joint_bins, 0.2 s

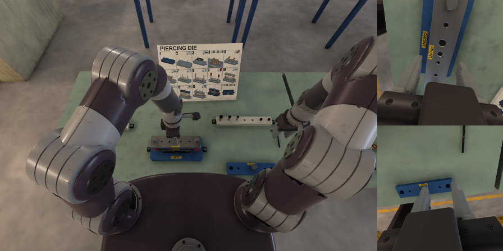R joints 34 16 37 104 0 22 -34, 334 -376 1056, 0 0 -100, 0 -100 0, 39. L joints -25 14 50 96 0 20 114, 351 52 1019, -1 1 -100, 100 -2 -1, 63. Torso joints 872. Base. Head -1 61. Camera 8 -3 1730, 48 0 -88, -1 -100 0

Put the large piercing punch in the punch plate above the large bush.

127 123 129 133 127 125 130 106 130 124 130 132 130 125 125 171 128 118 141 128 128 128
